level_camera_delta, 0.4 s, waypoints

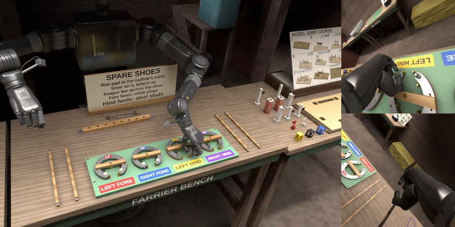R -400 619 743, 1 100 0, 70 0 -72, 10, tips 17 29 106, 17 65 108, 7 43 74, -10 40 66, -22 39 59. L 157 887 927, 0 100 0, -80 0 60, 9, tips 18 -30 107, 17 -65 108, 6 -43 72, -10 -40 63, -21 -39 57. Base. Camera 920, 4 59 81, 100 -7 0

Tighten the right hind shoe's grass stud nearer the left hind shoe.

R500500500t500500500i500500500m500500500r500500500l500500500 L501497500500500500499t500500500i500500500m500500502r500500503l500500501 B500500500
